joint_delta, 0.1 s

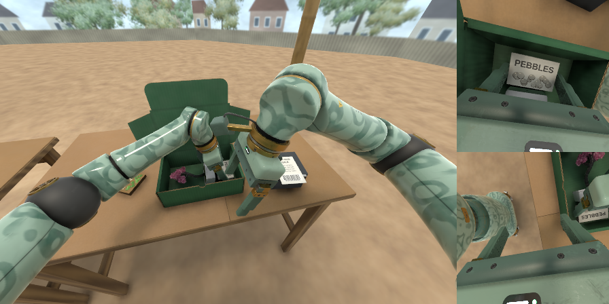R joints 94 37 -58 127 -123 115 -41, 438 -75 887, -1 37 -93, 100 1 0, 98. L joints 92 3 -72 67 -132 97 -61, 610 -74 761, -1 -34 -94, -100 1 0, 84. Torso joints 137. Base. Head -12 42. Camera 249 -18 1172, 73 -16 -67, -21 -98 0

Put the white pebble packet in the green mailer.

L486499496494497484500496 B500500500
